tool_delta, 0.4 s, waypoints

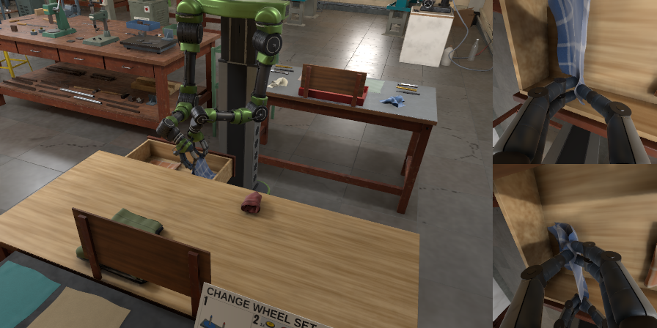R -249 1061 1665, 29 95 -12, -88 32 35, 0, tips 0 -9 145, 12 3 147, -12 3 146. L -203 1061 1779, 32 94 -13, -87 35 34, 0, tips 0 11 145, 12 -4 147, -12 -3 146. Base. Camera 1832, 2 53 85, 100 -3 0

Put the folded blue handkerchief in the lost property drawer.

R502559533523501501501t500529482i500477487m500477487 L498560532522500500500t500473485i500525485m500522487
